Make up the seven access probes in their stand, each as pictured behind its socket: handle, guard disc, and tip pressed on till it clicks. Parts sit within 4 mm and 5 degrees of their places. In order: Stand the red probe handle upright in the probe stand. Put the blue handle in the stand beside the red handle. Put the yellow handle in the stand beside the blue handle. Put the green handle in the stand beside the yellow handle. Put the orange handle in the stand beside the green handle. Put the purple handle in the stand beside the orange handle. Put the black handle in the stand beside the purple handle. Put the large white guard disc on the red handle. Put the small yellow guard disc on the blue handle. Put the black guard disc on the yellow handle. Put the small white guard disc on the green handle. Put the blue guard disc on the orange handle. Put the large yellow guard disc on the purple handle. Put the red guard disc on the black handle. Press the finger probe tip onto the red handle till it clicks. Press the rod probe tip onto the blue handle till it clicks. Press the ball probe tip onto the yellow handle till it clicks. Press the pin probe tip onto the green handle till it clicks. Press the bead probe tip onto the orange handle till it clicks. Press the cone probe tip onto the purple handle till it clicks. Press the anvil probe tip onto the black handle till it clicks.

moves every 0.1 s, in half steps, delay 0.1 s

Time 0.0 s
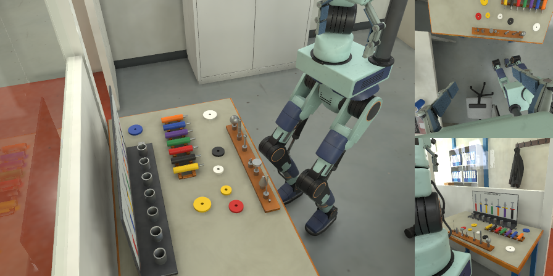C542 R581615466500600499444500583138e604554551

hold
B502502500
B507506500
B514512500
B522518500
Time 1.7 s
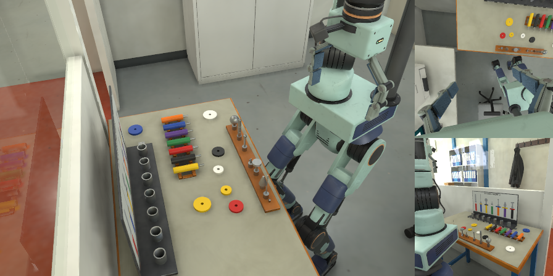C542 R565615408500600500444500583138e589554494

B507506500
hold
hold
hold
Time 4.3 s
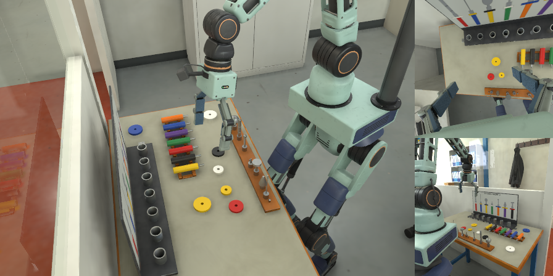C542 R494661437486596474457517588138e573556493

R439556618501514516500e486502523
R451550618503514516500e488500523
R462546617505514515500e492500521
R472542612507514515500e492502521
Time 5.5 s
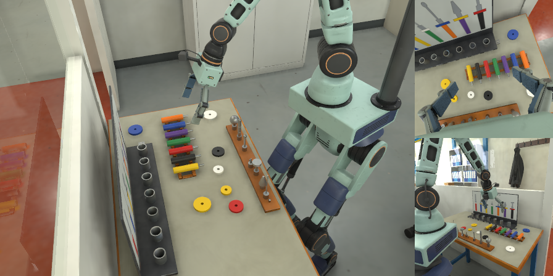C542 R478684494459590489476501597138e567556505

hold
R500500500
hold
R500502500501500502460
R500512500501500502460
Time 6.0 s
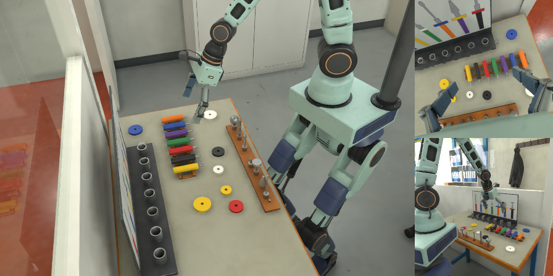C542 R479684495459591489476501597138e567556505

R500526500500500500460
R500554500499500498460
R500582500500500500460
R500596500500500500460
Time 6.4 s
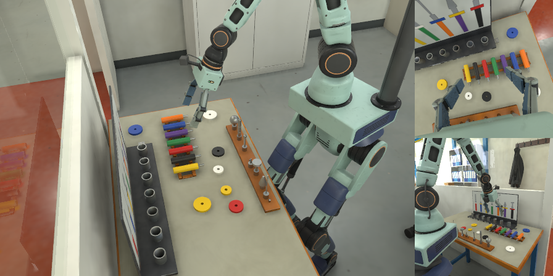C542 R479690495459591490476500597105e562558506

R500592500500500500460
R502576499500500500460
R502562499500500500470
R500542500
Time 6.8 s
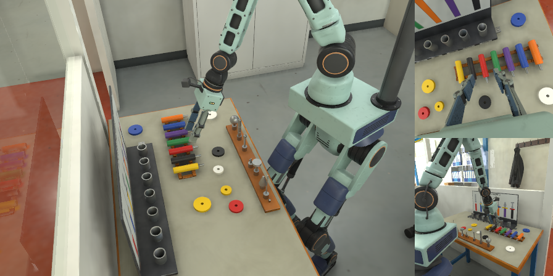C542 R479710495459591490476500597047e544568515

R500526500
R500512500
R500504500
hold
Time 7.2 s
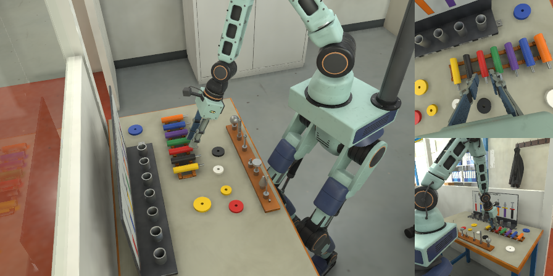C542 R479717495459591490476500597031e538572518

hold
R498508501501502502500e491506492
R494518502
R496528499
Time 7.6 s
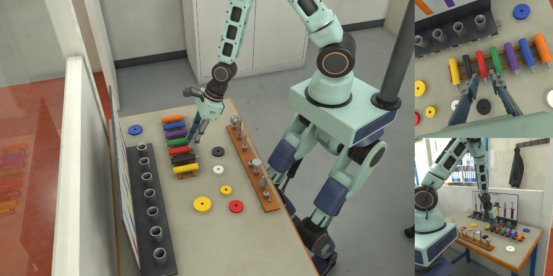C542 R478718495458590490477500597031e537573517

R496532501
R500526500
R500516500
R503508501
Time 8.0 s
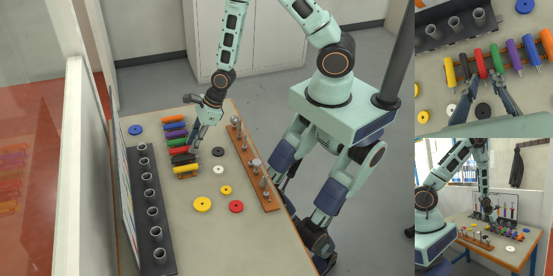C542 R478724495458590490477500597031e532578519

hold
R500500500
hold
R500500500500500500469
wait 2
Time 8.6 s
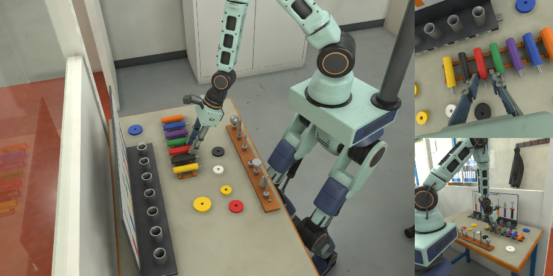C542 R478724496458590490477500597031e531578519

hold
hold
hold
hold
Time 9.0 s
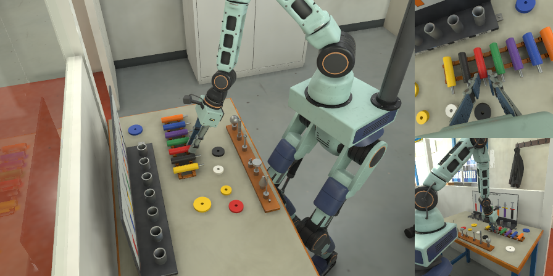C542 R478724496458590490477500597020e531578519

hold
R499486498
R498470494499502498500
R497460478496508493500
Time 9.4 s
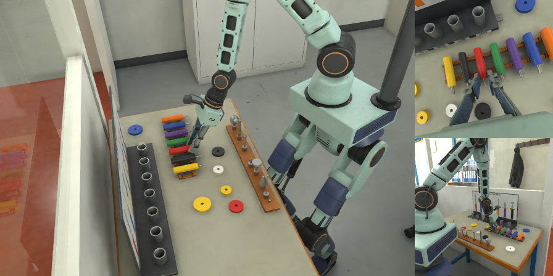C542 R478723495458590490477500597020e532578519

R492456461490514488500
R491460451484520484500
R489466447481522481500
R489472445479524479500
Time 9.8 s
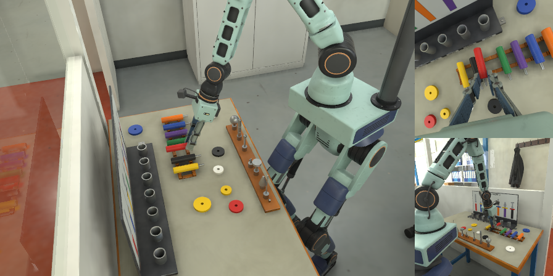C542 R476715488464593488487508599020e538571509

R489474445479524479500
R489476445479526479500
R489478445479526479500
R489480447479524479500
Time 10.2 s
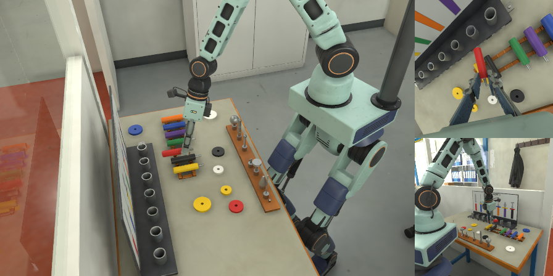C542 R474709476476595478508525597020e539570501

R489480447479524479500
R489480445479524479500
R489482445479524479500
R489484445479524479500
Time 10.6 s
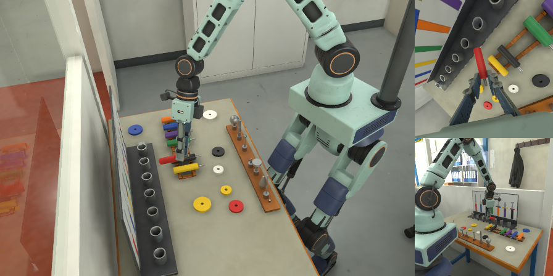C542 R472704464486593467530536588020e537572498

R490484442478526478500
R490484442479526479500
R491484444479524479500
R491486444479524479500
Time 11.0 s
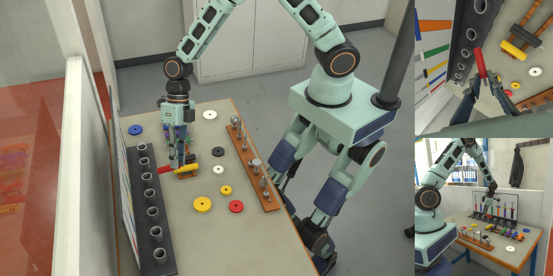C542 R469701452494589454553542574020e533575496

R491488444479526479500
R491488444479526479500
R491488444479524479500
R490490442479524479500
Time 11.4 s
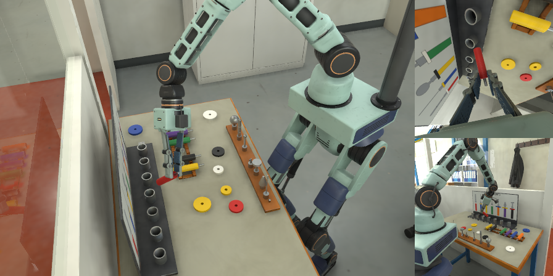C542 R467698440497581441572543555020e529579496

R490490442479526479500
R493490444478526478500
R493490444479524479500
R492492442479526479500
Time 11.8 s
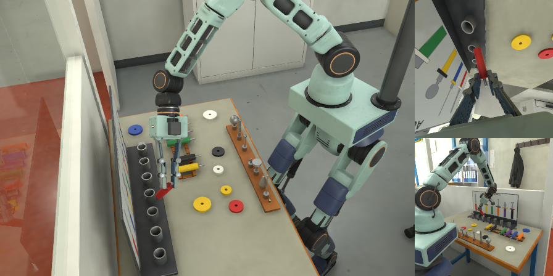C542 R465696427498571430587536534020e525583496

R492492442479526479500
R493494444479524479500
R492494442479526479500
R494496441481526479500
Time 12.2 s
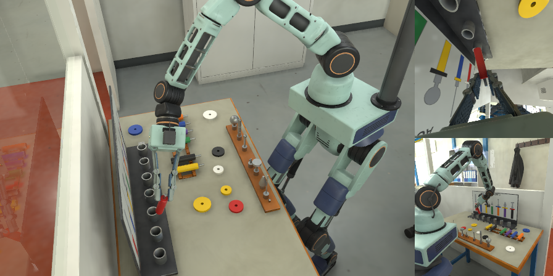C542 R463694414494560420596526512020e521588496

R495498443481524479500
R495500443479522479500
R494504447482522483500
R494508449487518485500
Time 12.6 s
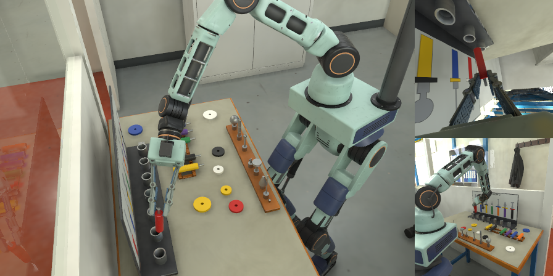C542 R462694402488548413599510491020e517593495

R496512453490512488500
R496514468494508495500
R498514486497504499500
R501508496
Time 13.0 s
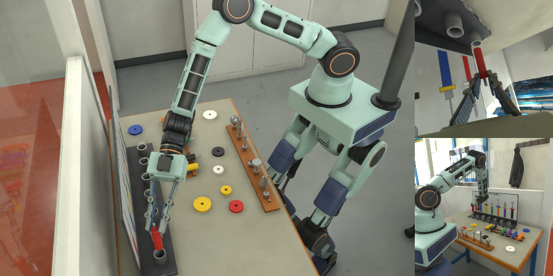C542 R460697392482543411598501481020e513599493

hold
hold
hold
hold
R499510498
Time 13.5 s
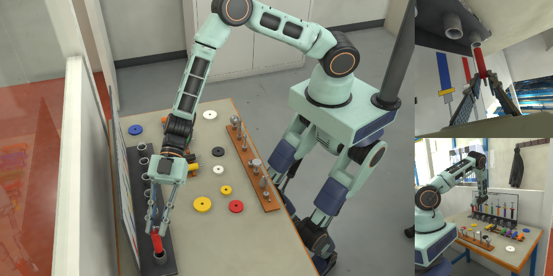C542 R460698391482542411598500480020e513600493

R501522496
R501532496
R499534498
R500534500
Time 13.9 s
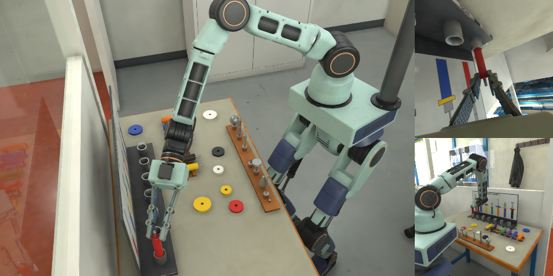C542 R460703391482542411598500480020e511603492

R500532500
R501522502
R500510500
R500504500
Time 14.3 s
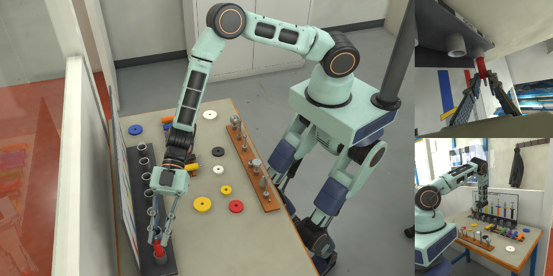C542 R460708391482542411598500480020e509608492

hold
hold
R500500500500500500510
hold
hold
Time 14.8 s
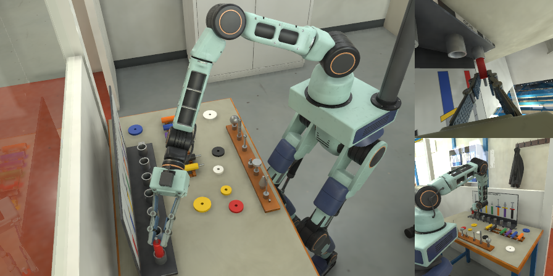C542 R460709391482542411598500480020e509609491

hold
R501498502
R502494512
R504490526
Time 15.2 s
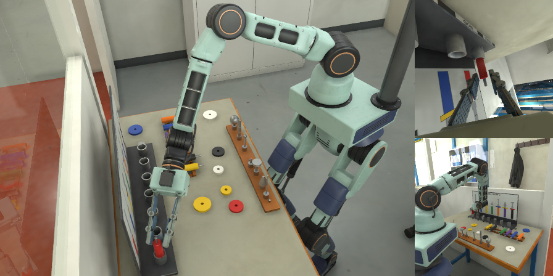C542 R460709391482542411598500480030e509609492

R506486544503498503500
R505488557506494505500
R504490566509488510500
R502494573516480516500
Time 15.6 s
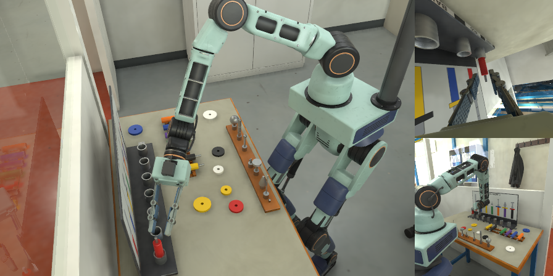C542 R462706400483544412598503482030e511604496

R503498575519476519500
R501500571519474521500
R501500569519474521500
R501498569521476521500
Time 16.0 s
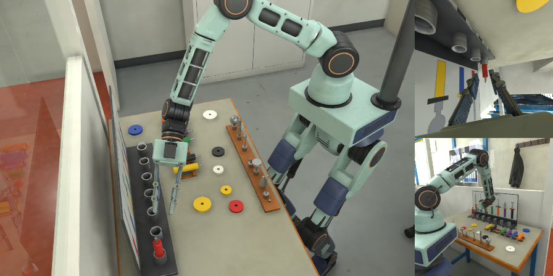C542 R462705415490553416598518499030e514597499

R503500570521476521500
R503502570521474521500
R501502569521476521500
R501502569519476521500
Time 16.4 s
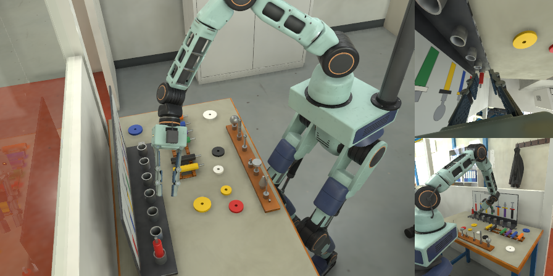C542 R463705431495565424593531521030e518591500

R503502568519476521500
R503502568521476521500
R502502566521474521500
R503504568521474521500
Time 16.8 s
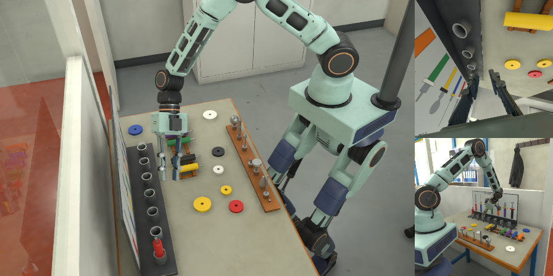C542 R464706446497575434581541542030e522586502

R503504570521476521500
R505502568521476521500
R503504568521476521500
R503506568521476519500
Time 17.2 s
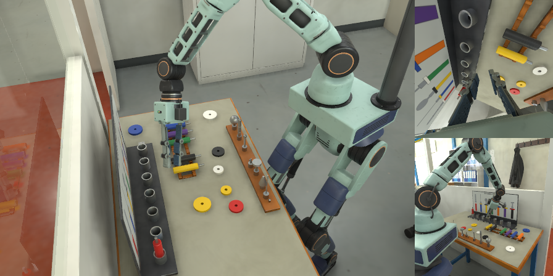C542 R465706461495584446564544563030e526582503

R505504568521476519500
R505504570521476521500
R503506570520476523500
R505506568519476521500
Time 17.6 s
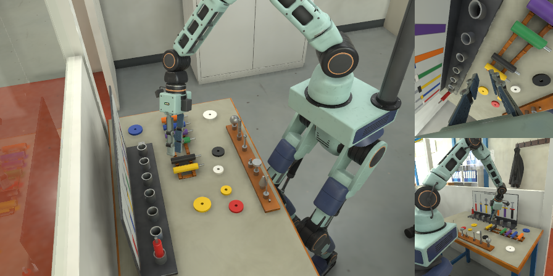C542 R466707476491591459545541580030e530578505

R505506568521476521500
R505506568521476521500
R505508570521476521500
R505508568521476521500
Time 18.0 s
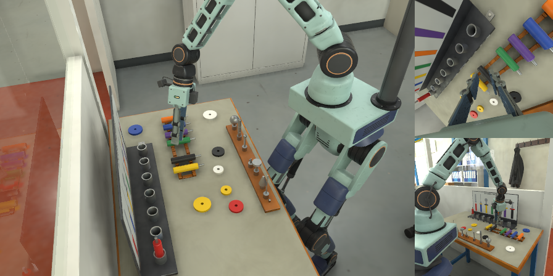C542 R467708491482594470522533592030e534574509

R505508568521476521500
R505510568521476519500
R505512570521476521500
R505510568519476521500
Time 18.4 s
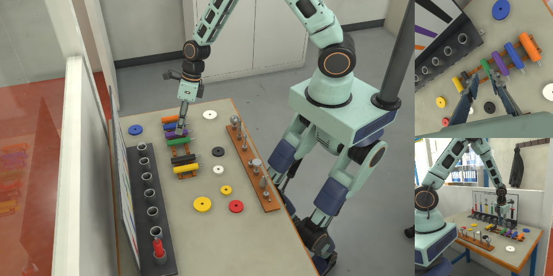C542 R468710506472594481501520598030e537572516

R507512567519478519500
R505514563516480518500
R503514556512484513500
R501514550509490510500
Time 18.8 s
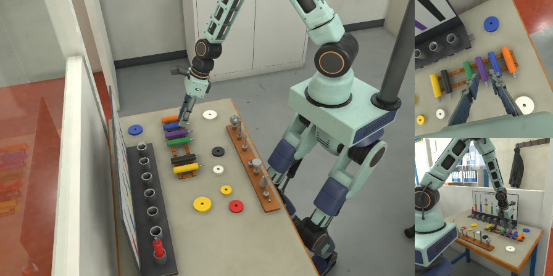C542 R469713521461591489482505598030e541574531

R502516533
R502514518501498502500
R501508508
hold
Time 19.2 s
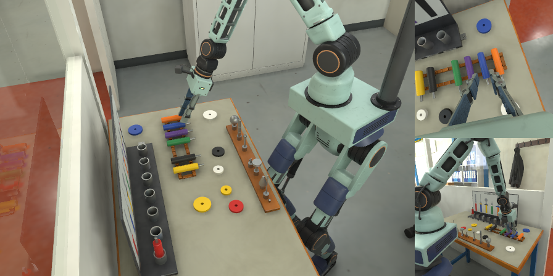C542 R470716529458590490477500597030e543577541

hold
hold
R501510502501500497500
R499520503
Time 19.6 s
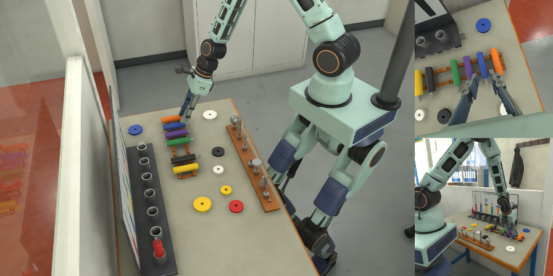C542 R470717529458590490477500597030e543578541

R498530501
R501532502
R501524502
R500514500
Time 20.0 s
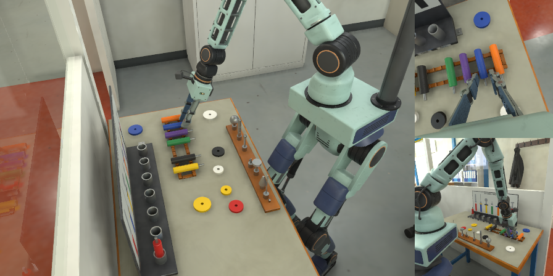C542 R470723530459591491477499597030e540582544

R500508500
hold
hold
hold
R500500500500500500469
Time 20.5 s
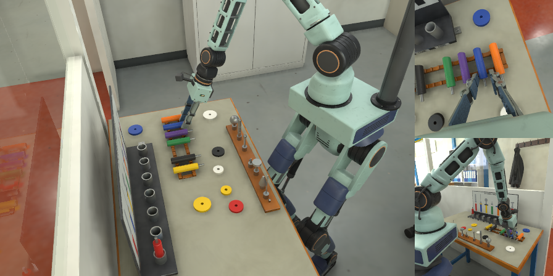C542 R470724530459591491477499597030e539583545

hold
hold
R500500500
hold
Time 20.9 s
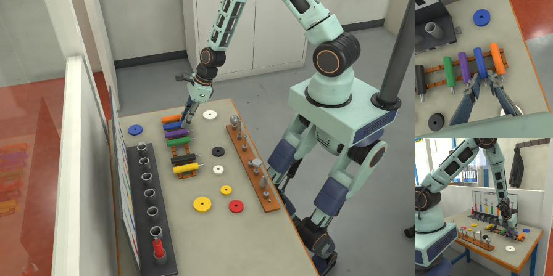C542 R470724530459591491477499597021e539583545

hold
hold
hold
R499486498
R500472494499502498500
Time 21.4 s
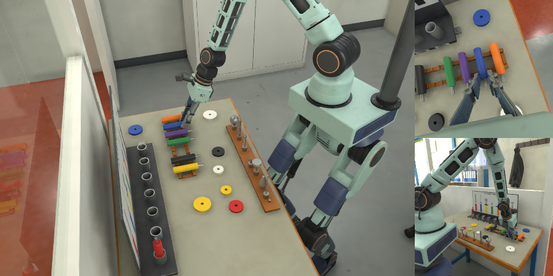C542 R470724530459591491477499597020e539583545

R498460473496506493500
R495458451490512488500
R492460442484520484500
R491466440481524481500
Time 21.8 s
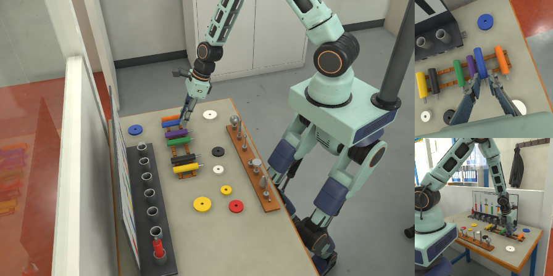C542 R469717524462592489482504598020e539576534

R491470438481524479500e485486412
R490474436481524479500e485494427
R490478436479526479500e487502445
R492480435479526479500e487506460
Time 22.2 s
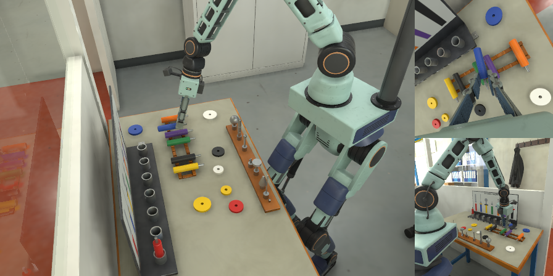C542 R467710510474595481502520598020e536573515

R492480433478524478500
R492480435479524479500
R492482435479526479500
R493484437479526479500
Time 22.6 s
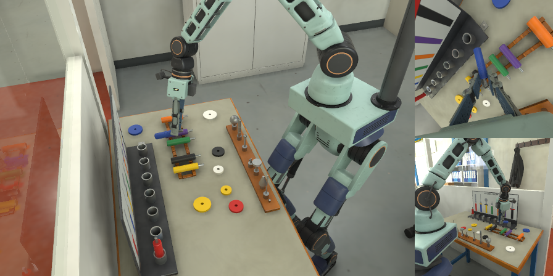C542 R465706496484594470524533591020e533574508

R492486435479524479500
R492484435479524479500
R492484433478526478500
R492486435479526479500
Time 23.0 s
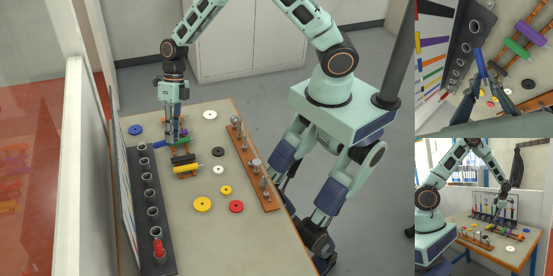C542 R463702482492590457547541578020e530577504

R492488435479524479500
R493488433479524479500
R493488433479524479500
R494488435479526479500
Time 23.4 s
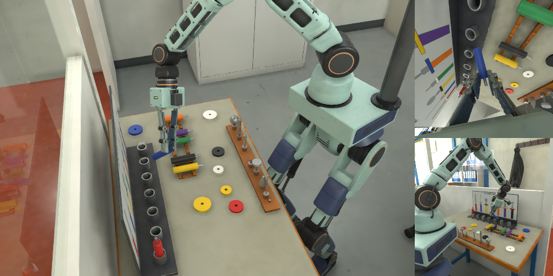C542 R461699467497583445567543561020e527580503

R495490437479526479500
R494490435479524479500
R494490435479524479500
R493490433478526478500
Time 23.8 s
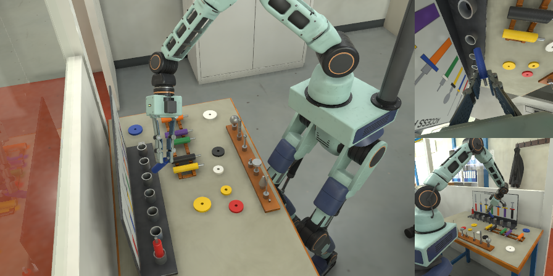C542 R460697453498574433583539540020e524584502

R495492432478526478500
R496494434479526479500
R495496432479526479500
R495496432479526479500
